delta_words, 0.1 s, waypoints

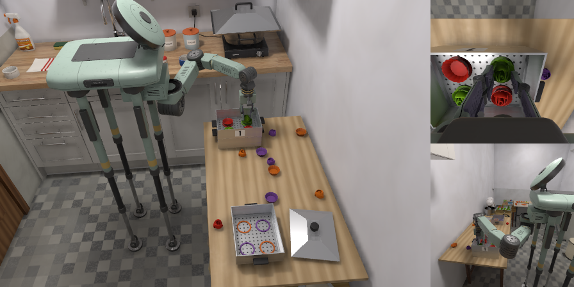R 125 1075 1440, 0 100 -1, 100 0 5, 34. Base. Camera 1311, -3 66 75, 100 4 0

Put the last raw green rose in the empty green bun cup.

R down 11 tipaway 0 close 1 B500501500
